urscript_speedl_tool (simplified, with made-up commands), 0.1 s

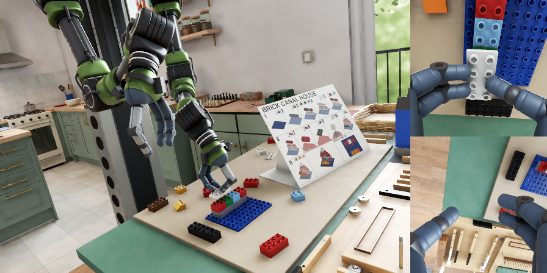R -129 152 588, 0 100 0, 42 0 91, 45, tips 0 -32 145, 12 30 146, -12 31 146. L -22 380 802, 0 100 0, 70 1 -71, 14, tips 0 16 129, 12 -16 131, -12 -15 131. Base. Camera 467, -4 25 97, 99 17 0

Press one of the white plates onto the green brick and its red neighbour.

right: speedl(in_tool([0.000, 0.000, 0.000, 0.00, 0.00, 0.00]), a=5)
right: rq_move(163)
right: set_thumb([0.000, 0.000, 0.000])
right: set_index([0.000, 0.000, 0.000])
right: set_middle([0.000, 0.000, 0.000])
left: speedl(in_tool([-0.003, 0.002, 0.006, 0.00, 0.00, 0.00]), a=5)
left: rq_move(255)
left: set_thumb([0.000, 0.000, 0.000])
left: set_index([0.000, 0.000, 0.000])
left: set_middle([0.000, 0.000, 0.000])
set_base([0.000, 0.000, 0.00])
